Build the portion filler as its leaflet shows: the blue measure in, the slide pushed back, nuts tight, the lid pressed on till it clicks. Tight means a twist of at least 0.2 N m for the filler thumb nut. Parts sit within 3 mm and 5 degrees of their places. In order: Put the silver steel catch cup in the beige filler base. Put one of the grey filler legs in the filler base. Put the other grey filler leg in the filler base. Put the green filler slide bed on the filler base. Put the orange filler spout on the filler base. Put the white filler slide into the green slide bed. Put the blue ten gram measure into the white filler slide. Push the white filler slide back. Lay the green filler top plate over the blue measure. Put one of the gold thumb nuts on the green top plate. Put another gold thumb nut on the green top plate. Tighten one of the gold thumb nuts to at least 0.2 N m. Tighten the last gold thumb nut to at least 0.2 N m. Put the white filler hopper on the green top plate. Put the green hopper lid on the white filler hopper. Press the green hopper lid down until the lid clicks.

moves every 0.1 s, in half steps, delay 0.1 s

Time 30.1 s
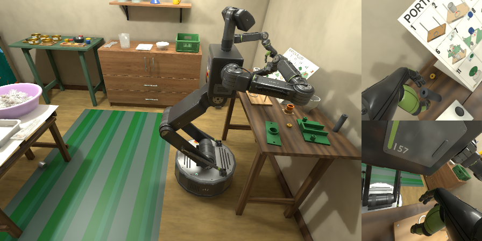C537 R622638531502600501426501568074t515502625i524590626m507592626r490540565l478540557e642603444 L697639661500600501405500532043t515482624i524425625m507425625r490459560l478460554e601600664

R481450401498488501500 L481446487r500501505l500501504
R497450398498488501500 L465444476
R514450398499488503500l501500501 L446436463r500499503l500499503
R528452402499490503500e450484441 L434426455e475498508
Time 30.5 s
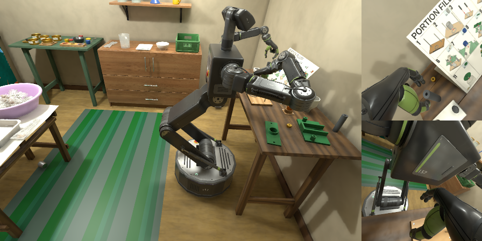C537 R621628510502600501421501561080t515499624i524594625m507594625r490540566l478540559e631601427 L691627656500600501405500532043t515482624i524425625m507424625r490460565l478461559e596598665

R534454406498490501500 L428424450r500500501e460500507
R534456413498490501500l500499500 L424426450
R528466434498492501500 L424424450
R519478456 L426426449501500502500
